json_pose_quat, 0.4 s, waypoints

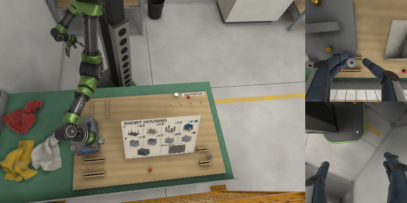R 129 -221 747, 0 0 -100, 100 0 0, 126, tips 0 -75 146, 12 74 147, -12 74 147. L 430 598 1007, 0 1 -100, -78 63 0, 32, tips 0 24 145, 12 -25 148, -12 -26 148. Base. Camera 388 927 2075, -31 -27 -91, -76 65 7
{"right": {"position": [0.129, -0.221, 0.747], "rotation": [0.000, 0.707, 0.707, 0.000], "gripper": 0.126, "thumb": [0.000, -0.075, 0.146], "index": [0.012, 0.074, 0.147], "middle": [-0.012, 0.074, 0.147]}, "left": {"position": [0.430, 0.598, 1.007], "rotation": [0.002, -0.431, 0.902, 0.003], "gripper": 0.032, "thumb": [0.000, 0.024, 0.145], "index": [0.012, -0.025, 0.148], "middle": [-0.012, -0.026, 0.148]}, "base": [0.000, 0.000, 0.000]}

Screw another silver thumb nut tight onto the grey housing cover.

{"right": {"position": [0.128, -0.222, 0.747]}, "left": {"position": [0.442, 0.585, 1.007], "rotation": [-0.001, -0.431, 0.903, 0.003], "gripper": 0.028, "thumb": [0.000, 0.023, 0.145], "index": [0.012, -0.021, 0.147], "middle": [-0.012, -0.022, 0.147]}, "base": [0.000, 0.000, 0.001]}
